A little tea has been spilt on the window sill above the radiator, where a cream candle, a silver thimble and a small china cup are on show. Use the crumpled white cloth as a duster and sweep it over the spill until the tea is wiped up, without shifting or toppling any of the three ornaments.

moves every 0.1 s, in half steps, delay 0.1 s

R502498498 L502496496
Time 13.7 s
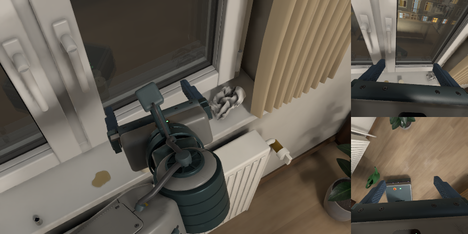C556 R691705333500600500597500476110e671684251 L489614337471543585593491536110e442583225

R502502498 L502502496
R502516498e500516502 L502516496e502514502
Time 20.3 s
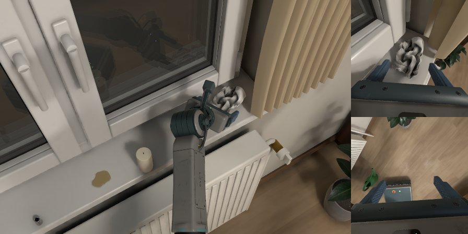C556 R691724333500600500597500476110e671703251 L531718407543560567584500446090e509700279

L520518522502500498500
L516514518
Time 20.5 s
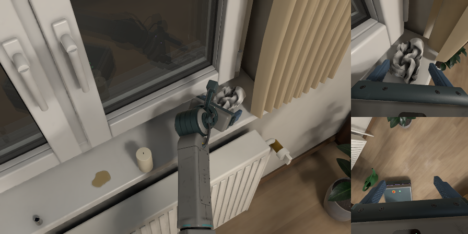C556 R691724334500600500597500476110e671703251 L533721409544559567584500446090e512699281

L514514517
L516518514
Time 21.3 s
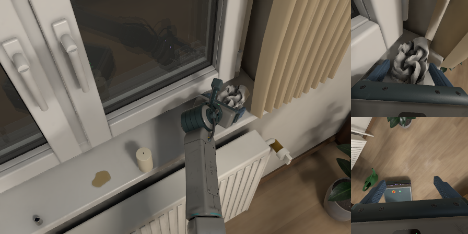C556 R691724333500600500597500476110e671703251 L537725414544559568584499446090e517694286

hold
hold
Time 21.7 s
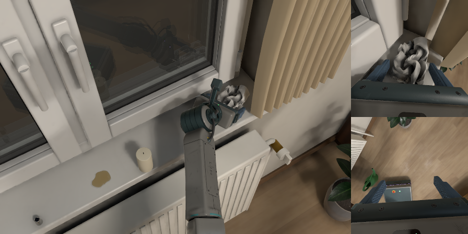C556 R691724333500600500597500476110e671703251 L536725414544559568584499446090e517694286

hold
hold
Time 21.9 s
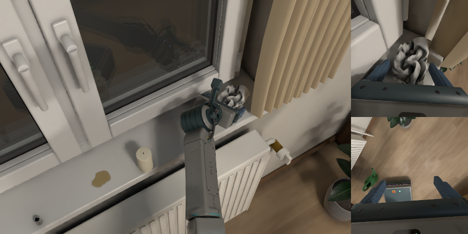C556 R691724333500600500597500476110e671703251 L537725414544559568584499446090e517694286

hold
L502496496500500500496
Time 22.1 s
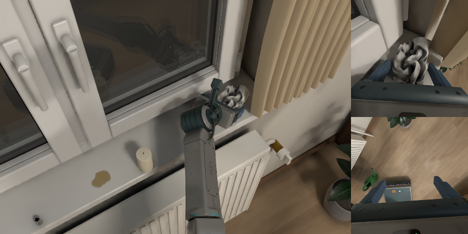C556 R691723333500600500597500476110e671703251 L536725414544559568584499446086e517694286

hold
L502496496500500500496
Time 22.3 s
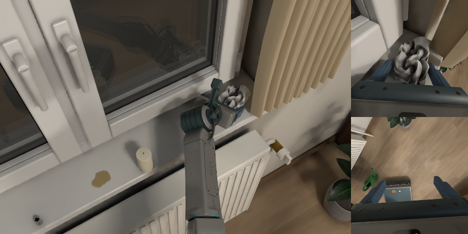C556 R691724333500600500597500476110e671703251 L537725414544559568584499446082e517694286

hold
L502496496502500500496
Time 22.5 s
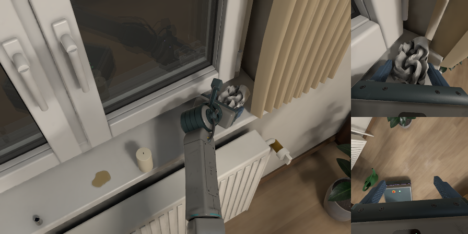C556 R691724333500600500597500476110e671703251 L537725414544559568584499446079e517694286

hold
L502496498500500502496
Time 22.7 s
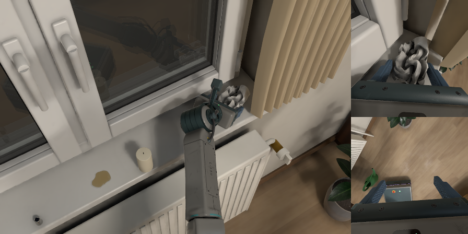C556 R691724333500600500597500476110e671703251 L537725414544558568584499446077e517695286

hold
L502496498500500500496
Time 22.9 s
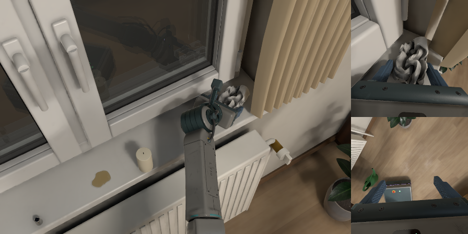C556 R691724333500600500597500476110e671703251 L537725414544559568584500446075e517695286

hold
L500496496500500500496
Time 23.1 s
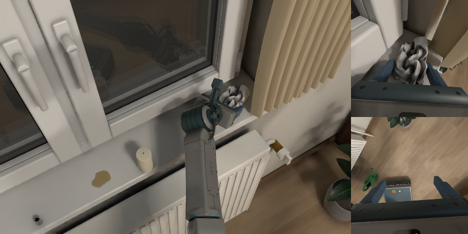C556 R691724333500600500597500476110e671703251 L537725414544559568584500446073e517694286

L500496496
L500496496500500500496
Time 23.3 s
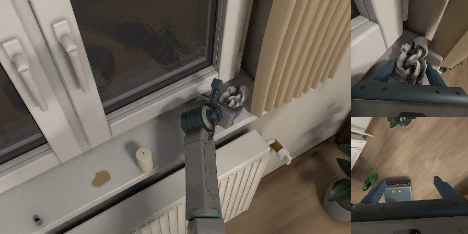C556 R691724333500600500597500476110e671703251 L537725414544559568584499446071e517694286

hold
L502496496500500500496
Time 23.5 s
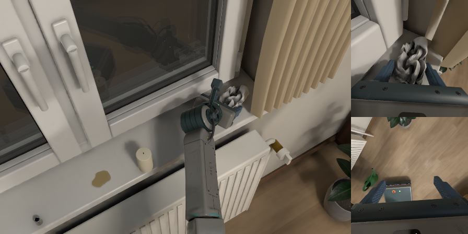C556 R691724333500600500597500476110e671703251 L536725414544559568584499446069e517694286

hold
L502496496500500500496
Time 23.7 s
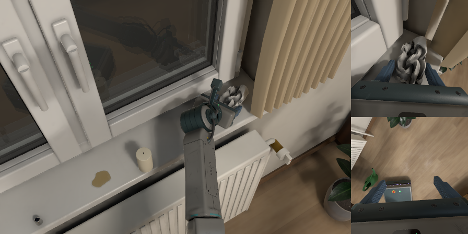C556 R691724333500600500597500476110e671703251 L536725414544559568584499446067e517694286

hold
L502496498500500500496
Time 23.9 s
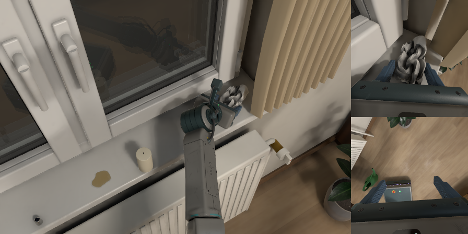C556 R691724333500600500597500476110e671703251 L537725414544559568584499446065e517694286

hold
L502496498500500500496
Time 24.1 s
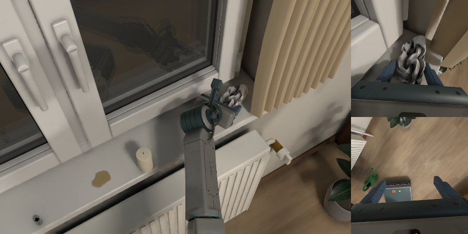C556 R691724333500600500597500476110e671703251 L537725414544559568584499446063e517694286

hold
hold
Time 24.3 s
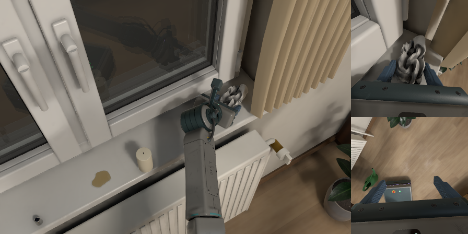C556 R691724333500600500597500476110e671703251 L537725414544559568584499446061e517694286

L502496496502500500496
hold
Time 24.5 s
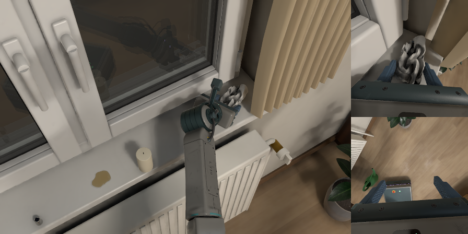C556 R691724333500600500597500476110e671703251 L537725414544559568584499446060e517694286

hold
L500496496500500502496
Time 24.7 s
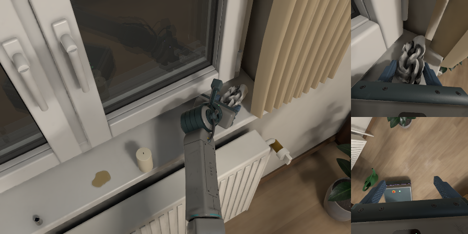C556 R691724333500600500597500476110e671703251 L537725414544558568584499446059e517695286

hold
hold
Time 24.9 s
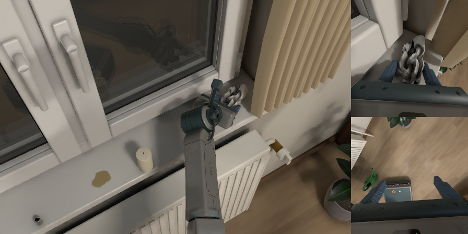C556 R691724333500600500597500476110e671703251 L536725414544559568584500446057e517695286

L502494496500500500496
hold
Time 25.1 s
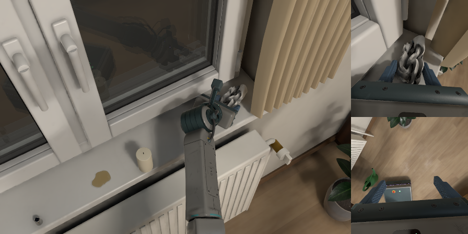C556 R691724333500600500597500476110e671703251 L536725414544559568584500446056e517695286

L502496496500500500496
hold
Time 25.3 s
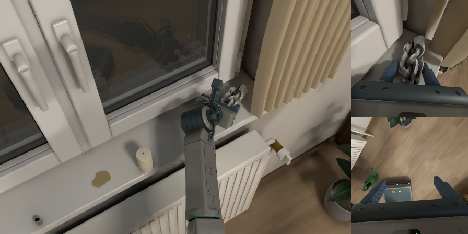C556 R691724333500600500597500476110e671703251 L537725414544559568584500446055e517695286

L497494490500500500496
L490492481
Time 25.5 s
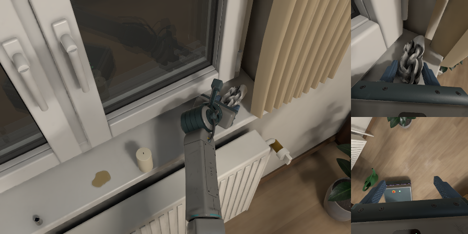C556 R691724333500600500597500476110e671703251 L536725414544559568584500446053e517695286

L478488466500500500496
L469484453
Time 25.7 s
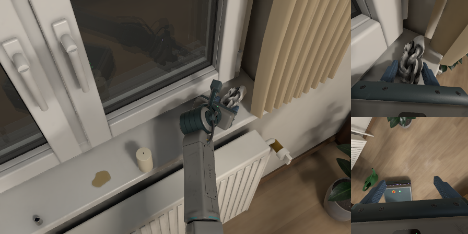C556 R691724333500600500597500476110e671703251 L535724412544559568584500446052e516696285

L460478444500500500496
L456470444
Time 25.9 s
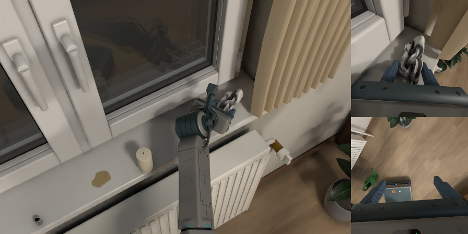C556 R691724333500600500597500476110e671703251 L532723408544559568584500446051e512699281

L459468452500500500506
L466472461
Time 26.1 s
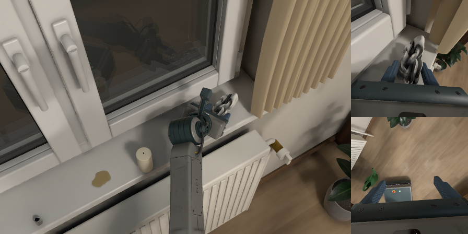C556 R690723333500600500597500476110e671703251 L528721403544559568584500446050e507702277

L477480472
L488488485500500500506
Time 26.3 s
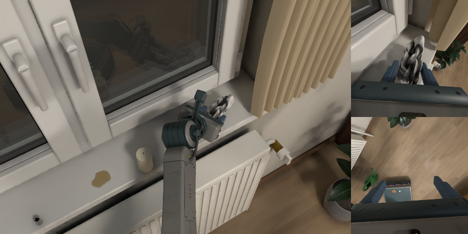C556 R690723333500600500597500476110e671703251 L525718400543559568584500446050e503704274

L499492494
hold
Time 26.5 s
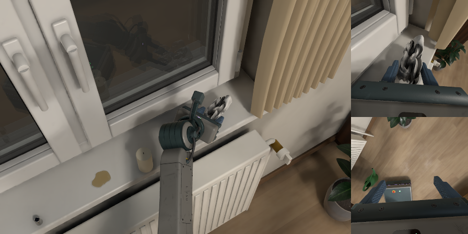C556 R691724333500600500597500476110e671703251 L524718399544559568584500446049e501704273

hold
L502496496502500500506
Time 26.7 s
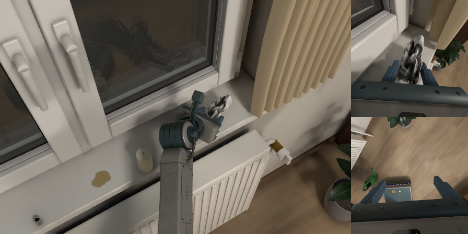C556 R691724333500600500597500476110e671703251 L524718399544559568584500446048e501704273

hold
hold
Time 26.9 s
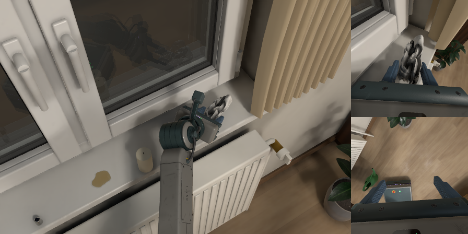C556 R691724333500600500597500476110e671703251 L524718399544559568584500446048e501704273

L502496498500500500506
L497488494500498500490
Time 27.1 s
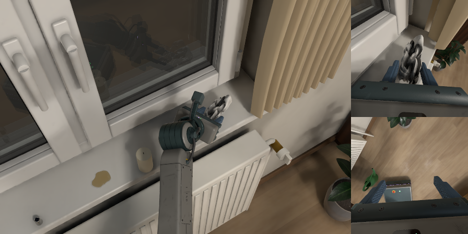C556 R690723333500600500597500476110e671703251 L524718399544559568584500446047e501704272

L491474489500496500500
L478456478500492500490
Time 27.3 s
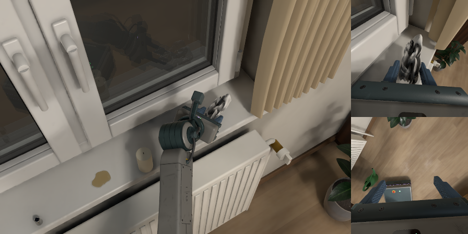C556 R691724333500600500597500476110e671703251 L523717399543559569585500447043e500704272

L464434468500488500490
L449424457500482500490
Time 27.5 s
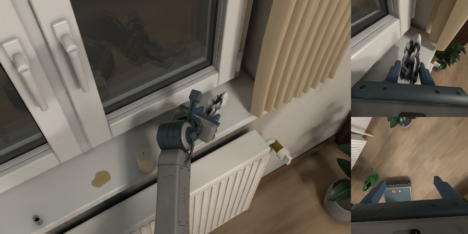C556 R691724334500600500597500476110e671703251 L521713397541559570586500449040e498704271

L432420449500476500490
L420432444500470500490
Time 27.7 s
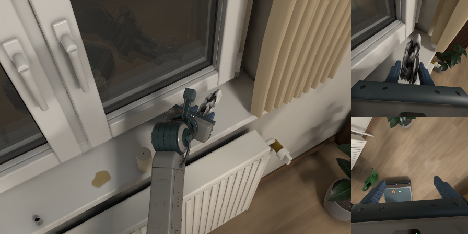C556 R691724333500600500597500476110e671703251 L516706393537559572589500455037e493704269

L409446439500466500490
L401464436500464500490
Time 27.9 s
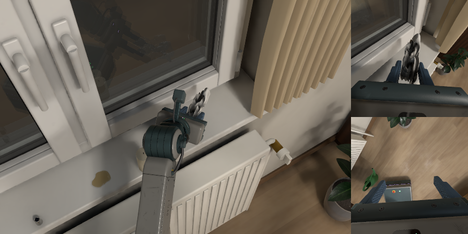C556 R691724333500600500597500476110e671703251 L508700388529559575593500464036e486703264

L397478434500462500500
L395486435500460500500
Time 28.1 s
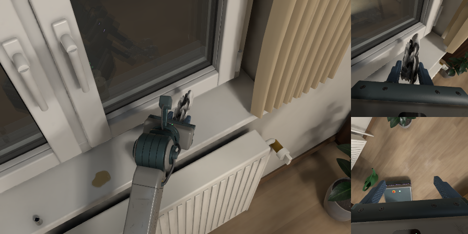C556 R691724333500600500597500476110e671703251 L499697382520559578597500475035e477701258

L392490433500460500500
L392490433500460500500
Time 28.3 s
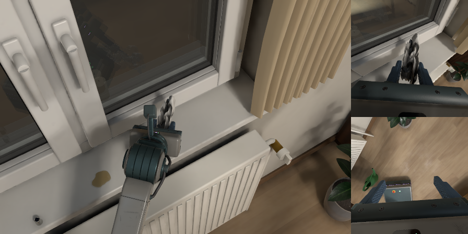C556 R690724333500600500597500476110e671703251 L489697376510559580599500488035e467697251

L392490431500462500500
L394494433500462500500
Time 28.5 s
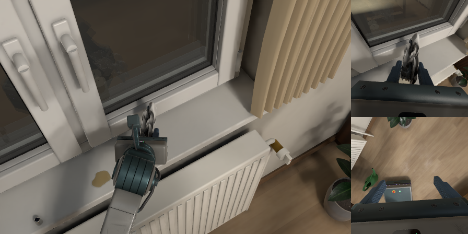C556 R690724333500600500597500476110e671703251 L478696370500559581600500500035e458691243

L399502434500464500500
L412522443500470500500
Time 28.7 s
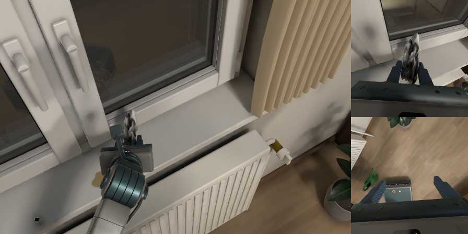C556 R690723333500600500597500476110e671703251 L468696364490559580599500512035e449680236

L431548455500480500500
L453574471
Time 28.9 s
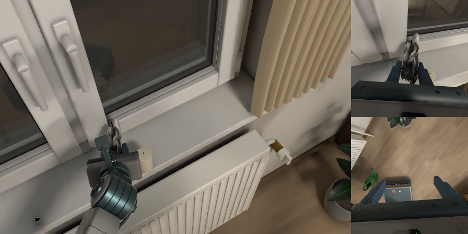C556 R690723333500600500597500476110e671702251 L460698359483558579598500521035e442668231

L474594485498500500500
L491598495500506500500
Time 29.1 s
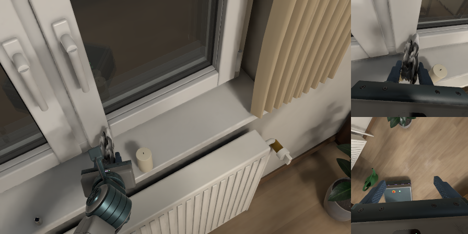C556 R691724333500600500597500476110e671702251 L456706357481559579597500524035e440664228

L502586500500508500500
L506564499500508500500
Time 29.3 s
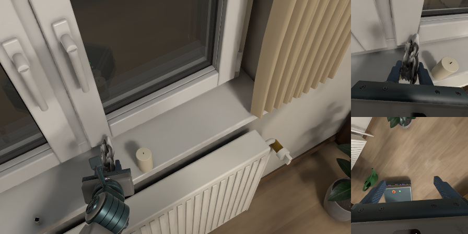C556 R691724333500600500597500476110e671702251 L456716357483559579598500521035e442671227

L506544499
R504498496 L504526498
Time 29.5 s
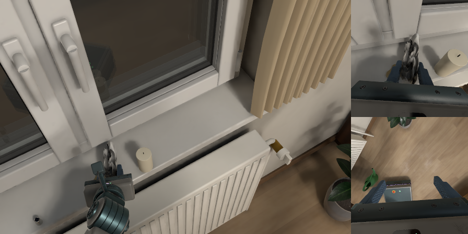C556 R690724334500600500597500476110e671702251 L456722358485559579598500519035e444678226

hold
hold
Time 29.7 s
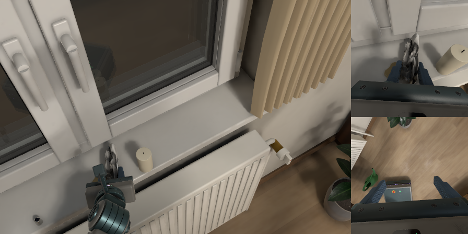C556 R691724333500600500597500476110e671703251 L456724358485559579598500518035e446682226

hold
L497498494
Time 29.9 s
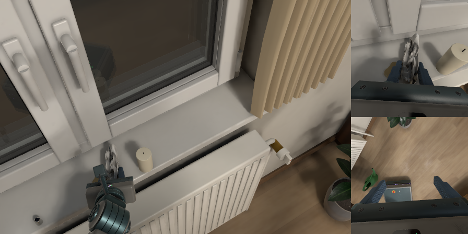C556 R691724333500600500597500476110e671703251 L456724358485559579598500518035e446683226

L482498486500496500500
L463500474500490500500
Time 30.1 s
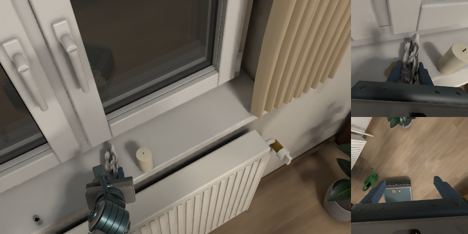C556 R691724333500600500597500476110e671703251 L456725358485559579598500519035e446682226

L446502463500484500500
L437502456500480500500
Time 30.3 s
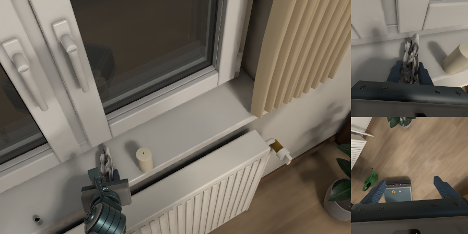C556 R691724333500600500597500476110e671703251 L452725355482559579598500522035e444679224

L435504456500480500500
L446502463498482500500
